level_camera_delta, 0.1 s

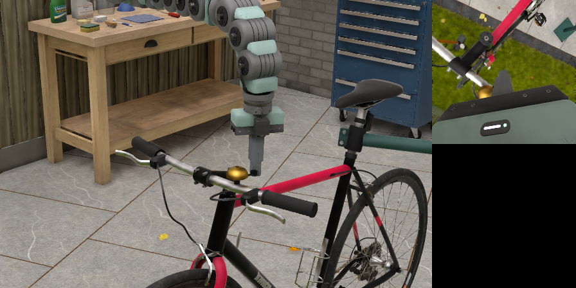R 95 648 1516, -1 100 1, 97 0 23, 0. Base. Camera 1736, 0 36 93, 100 -1 0

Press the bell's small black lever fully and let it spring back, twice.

R505497490499500499501 B500500501
